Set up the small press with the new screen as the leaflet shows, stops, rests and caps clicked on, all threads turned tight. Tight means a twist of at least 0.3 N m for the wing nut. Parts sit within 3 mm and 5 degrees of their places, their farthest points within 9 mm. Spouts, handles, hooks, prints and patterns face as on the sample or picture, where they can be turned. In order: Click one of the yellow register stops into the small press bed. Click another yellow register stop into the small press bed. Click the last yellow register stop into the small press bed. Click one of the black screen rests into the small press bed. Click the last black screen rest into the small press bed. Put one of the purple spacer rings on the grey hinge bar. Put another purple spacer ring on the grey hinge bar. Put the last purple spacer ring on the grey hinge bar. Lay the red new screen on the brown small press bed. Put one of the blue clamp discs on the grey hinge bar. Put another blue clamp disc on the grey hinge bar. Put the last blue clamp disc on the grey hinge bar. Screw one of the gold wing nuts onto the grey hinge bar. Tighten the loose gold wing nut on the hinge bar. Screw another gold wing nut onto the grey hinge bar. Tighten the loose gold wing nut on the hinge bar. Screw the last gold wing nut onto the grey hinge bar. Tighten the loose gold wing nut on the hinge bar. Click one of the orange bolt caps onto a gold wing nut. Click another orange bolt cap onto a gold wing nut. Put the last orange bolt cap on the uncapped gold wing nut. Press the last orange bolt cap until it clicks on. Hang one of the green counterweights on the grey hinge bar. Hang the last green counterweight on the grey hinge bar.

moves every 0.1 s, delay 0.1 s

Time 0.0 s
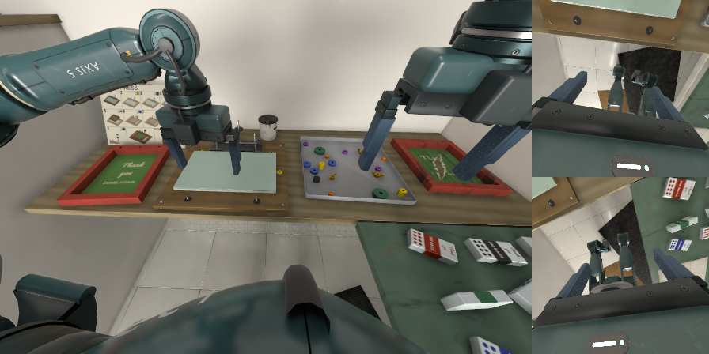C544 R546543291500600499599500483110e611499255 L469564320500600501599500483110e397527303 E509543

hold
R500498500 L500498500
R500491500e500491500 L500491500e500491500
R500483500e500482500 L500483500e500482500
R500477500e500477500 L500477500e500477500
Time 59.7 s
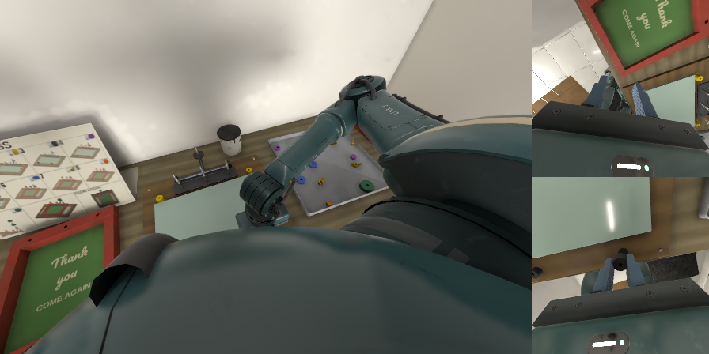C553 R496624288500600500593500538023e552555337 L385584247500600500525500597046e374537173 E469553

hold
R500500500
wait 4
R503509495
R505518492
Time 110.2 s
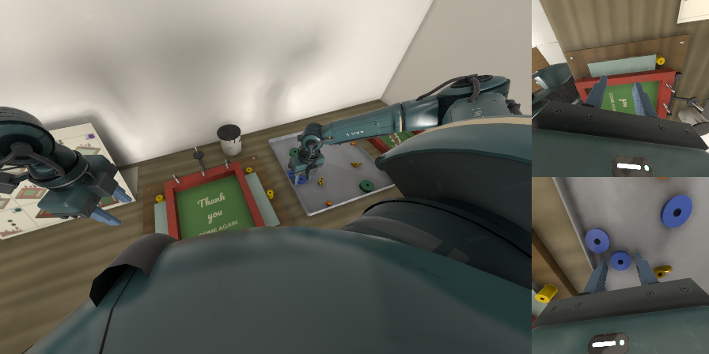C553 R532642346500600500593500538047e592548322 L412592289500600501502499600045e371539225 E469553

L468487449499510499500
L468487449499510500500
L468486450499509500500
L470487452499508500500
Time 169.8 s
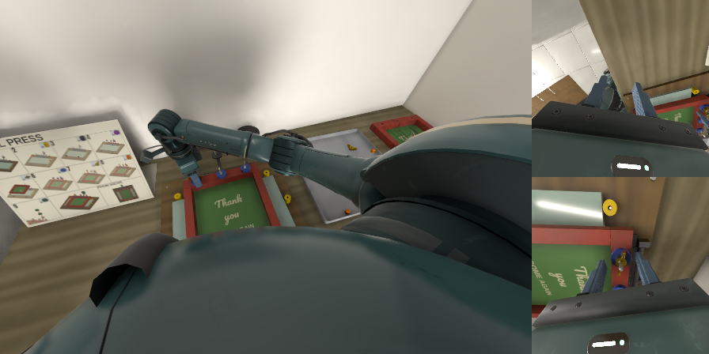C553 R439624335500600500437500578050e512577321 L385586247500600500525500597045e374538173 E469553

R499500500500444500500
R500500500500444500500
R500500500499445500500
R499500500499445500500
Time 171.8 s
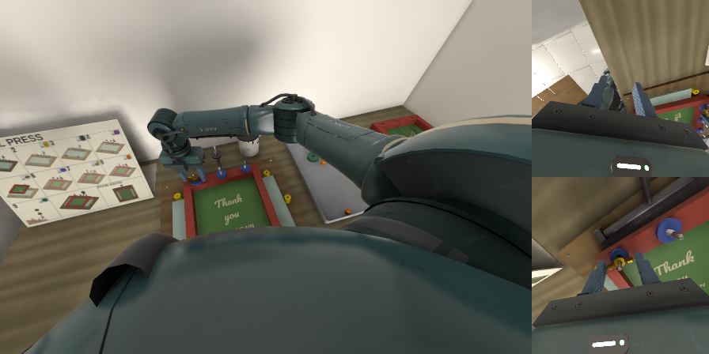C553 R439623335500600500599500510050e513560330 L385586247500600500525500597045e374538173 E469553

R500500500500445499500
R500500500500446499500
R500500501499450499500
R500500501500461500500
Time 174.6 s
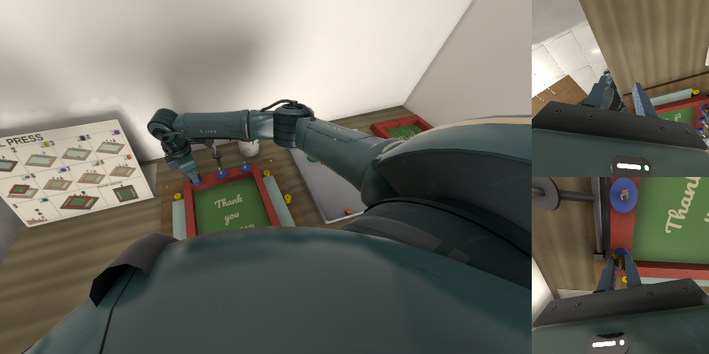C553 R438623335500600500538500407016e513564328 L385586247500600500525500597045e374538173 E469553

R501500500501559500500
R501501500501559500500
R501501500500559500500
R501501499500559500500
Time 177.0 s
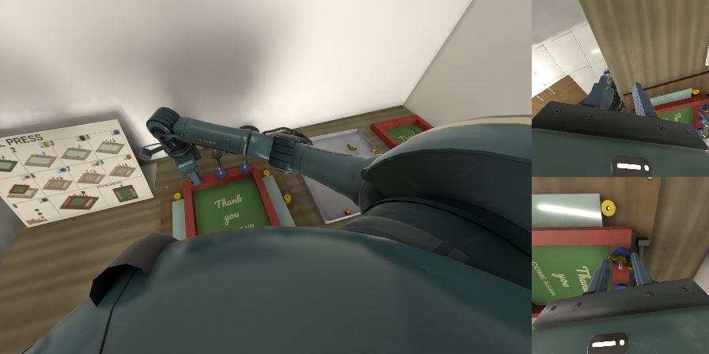C553 R439620335500600500449500586038e512575322 L385586247500600500525500597045e374538173 E469553

R518454503500486501500e519473524
R536463505500481500500e539466532
R552479507500477499500e556466532
R561494507499474499500e564477523
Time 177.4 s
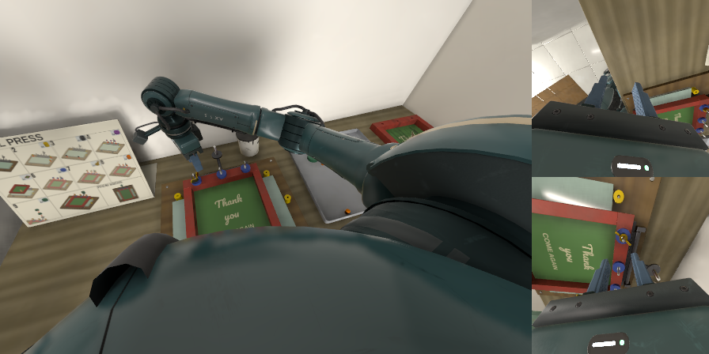C553 R447604337499600501434499575038e520566330 L385586247500600500525500597045e374538173 E469553

R563504507498472499500e566489512
R563510507499471499500
R563513507499471499500
R562512507499470500500
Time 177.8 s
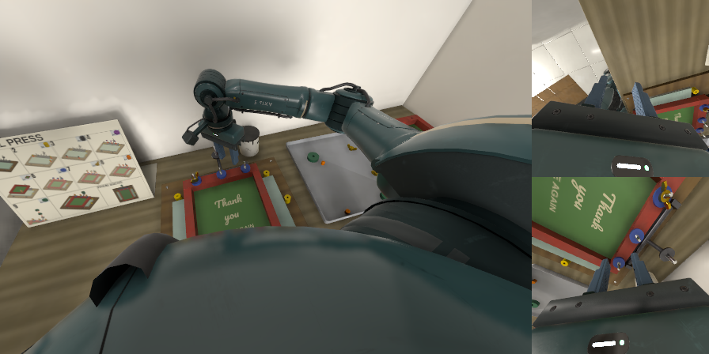C553 R473605340500600501410500543038e548560336 L385586247500600500525500597045e374538173 E469553

R562511507500469500500
R562511507500468499500
R562512507500468499500
R562512507500467499500
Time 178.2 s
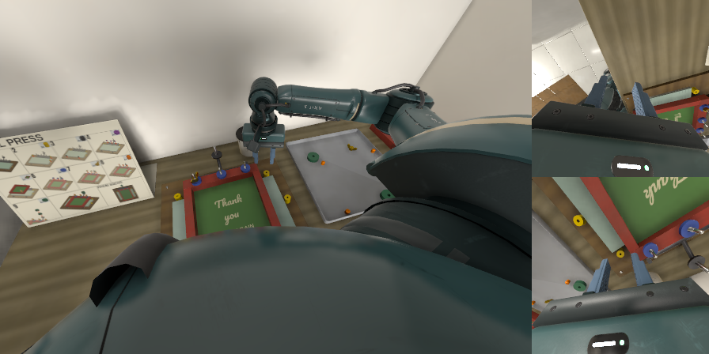C553 R503610343500600500400500493038e581556328 L385586247500600500525500597045e374538173 E469553

R562511507500467499500
R562511507499467499500
R562511508499467499500
R562511508500467499500
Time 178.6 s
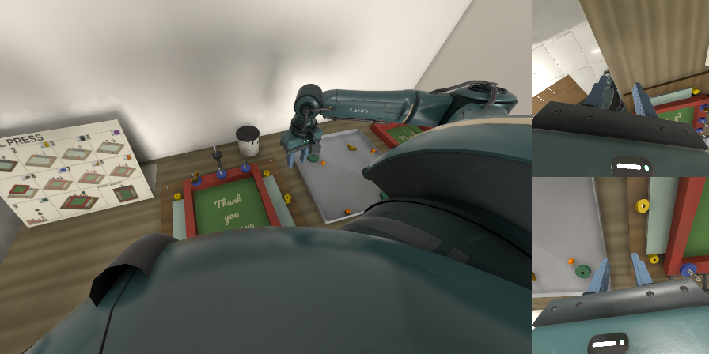C553 R530615346500600500415500447038e600547315 L385586247500600500525500597045e374538173 E469553

R562511507500468500500
R562511507500469500500
R562511507500469499500
R562511507500469499500
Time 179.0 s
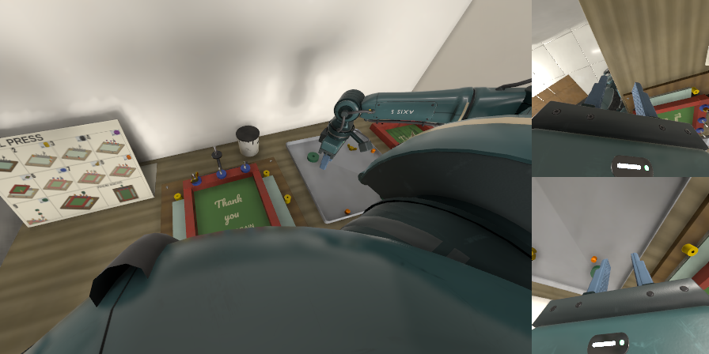C553 R556620349499600500448500415038e611537302 L385586247500600500525500597045e374538173 E469553

R562511507500470499500
R562511507500472500500
R561511507499474500500
R559511507500476499500
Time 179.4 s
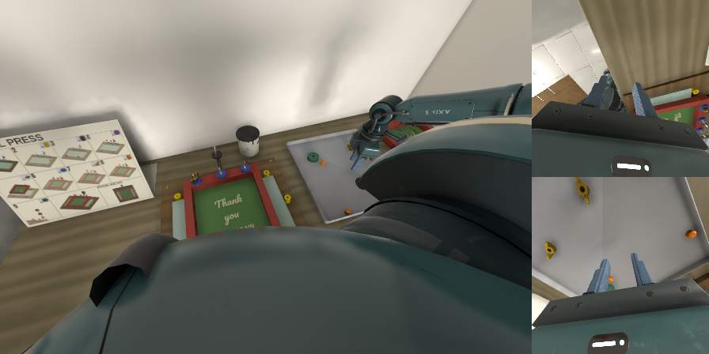C553 R580624351500600500483500401038e614531296 L385586247500600500525500597045e374538173 E469553

R552512506500478499500
R543514504500482500500e501505499
R531515503500488500500
R517513503500494499500
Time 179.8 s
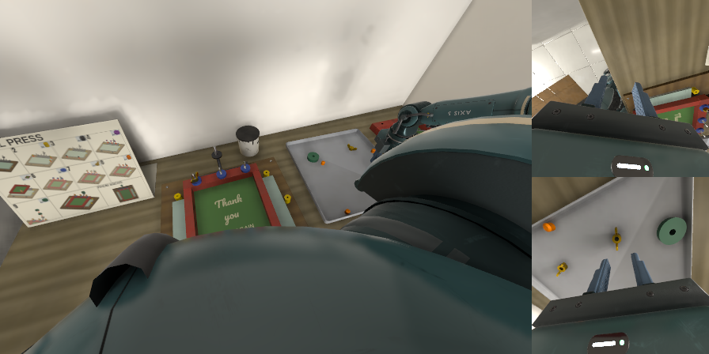C553 R604630354499600500516500401038e614531294 L385586247500600500525500597045e374538173 E469553

R508510501500498499500
R502506500
R501502500
hold
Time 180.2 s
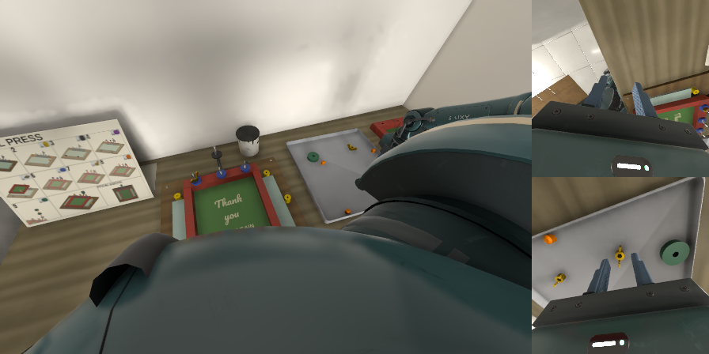C553 R608634354500600500520500402038e614532295 L385586247500600500525500597045e374538173 E469553

hold
hold
R498504500500499500496
R498509500500498500500
R499513500
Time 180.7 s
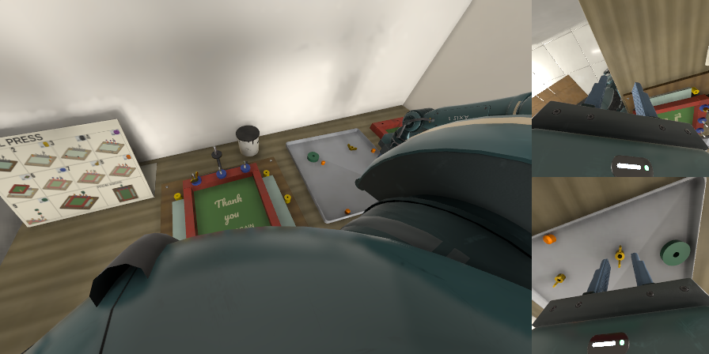C553 R607635354500600500521500402034e614533296 L385586247500600500525500597045e374538173 E469553

R499515500
R499513500
R500510500
hold
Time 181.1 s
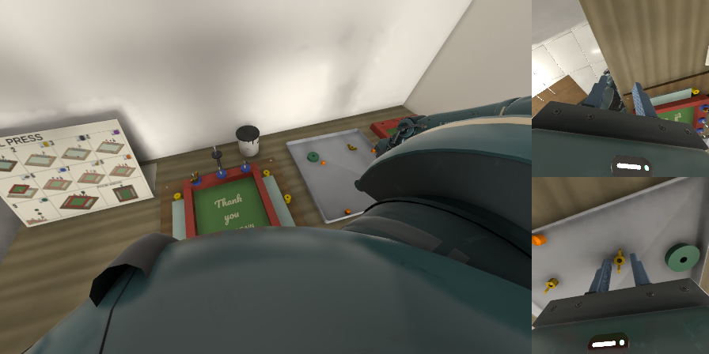C553 R607640354500600500521500402034e613535298 L385586247500600500525500597045e374538173 E469553

hold
hold
R500500500
R500500500500500500466
hold
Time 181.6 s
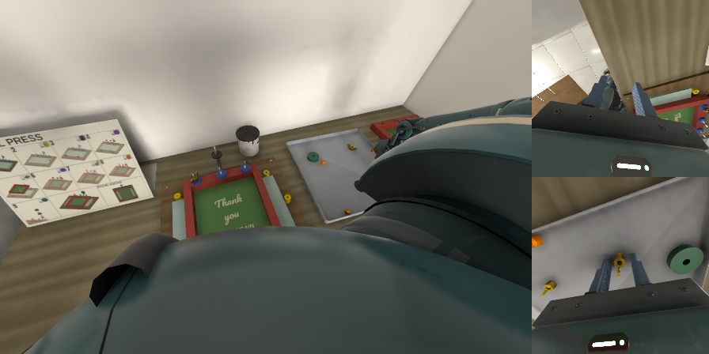C553 R607642354500600500521500402034e612535299 L385586247500600500525500597045e374538173 E469553

hold
hold
hold
hold
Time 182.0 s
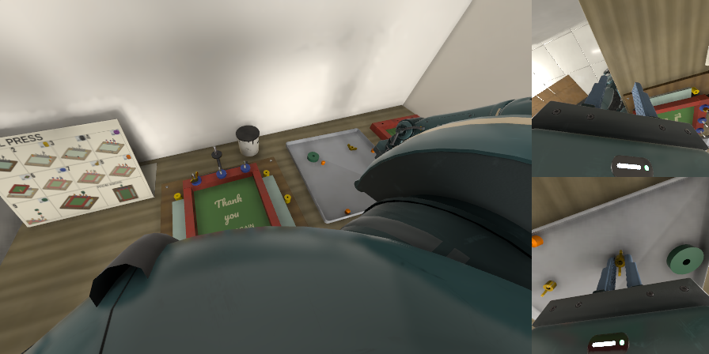C553 R607642354500600500521500402016e612535299 L385586247500600500525500597045e374538173 E469553

R500498500
R500490500
R499478500500499500500
R492464499500493500500
R481454498500486500500
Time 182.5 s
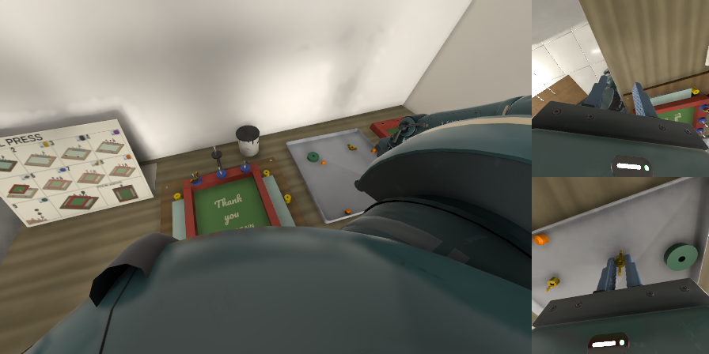C553 R606635354500600500523500403016e614531295 L385586247500600500525500597045e374538173 E469553

R464459497500480500500
R449470496499476500500
R440481496499473500500
R437488495499471500500
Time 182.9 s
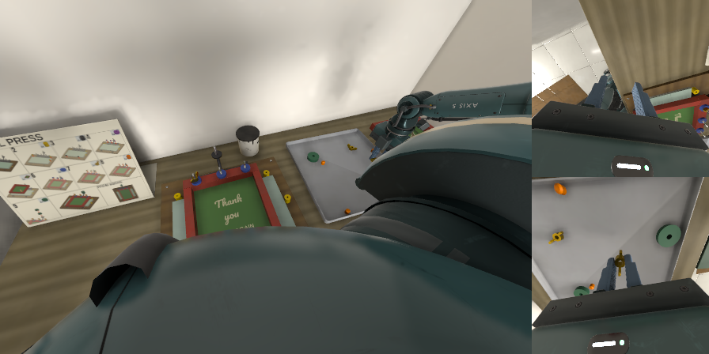C553 R589619353501600500552500415016e615528293 L385586247500600500525500597045e374538173 E469553

R436491495500470500500
R436492495500469501500
R436492495499468501500
R436492495499467500500
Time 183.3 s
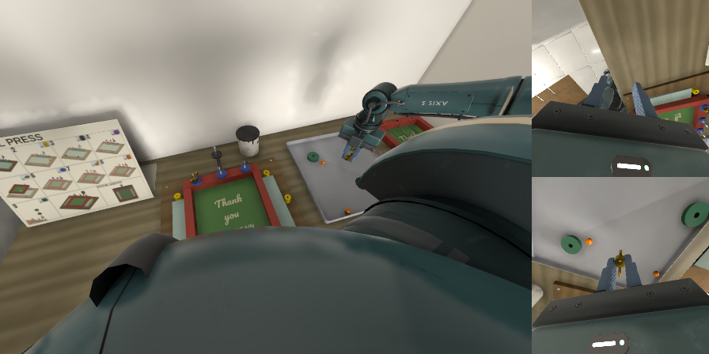C553 R562615351500600500584500446016e611536302 L385586247500600500525500597045e374538173 E469553

R436492495500466500500
R435491495500466500500e471526535
R436491494500466500500
R436491495500466500500
